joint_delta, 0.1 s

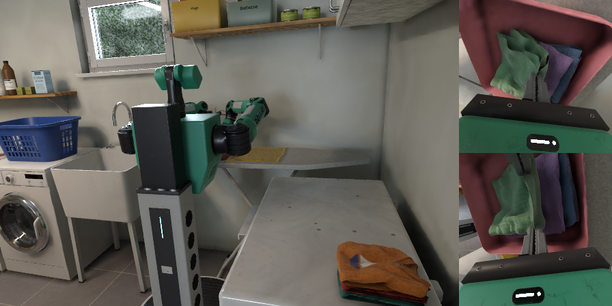R joints 102 5 -110 46 -46 88 -50, 713 10 122, -28 28 -92, 96 -1 -30, 2. L joints 97 20 -95 54 119 -97 -52, 713 122 121, -30 -25 -92, 95 0 -31, 2. Torso joints 555. Base. Camera -1142 -583 551, 92 28 -26, 28 -96 -6

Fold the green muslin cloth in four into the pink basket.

R478473499435501525472503 L488477497450501488473499 T502 B500500500
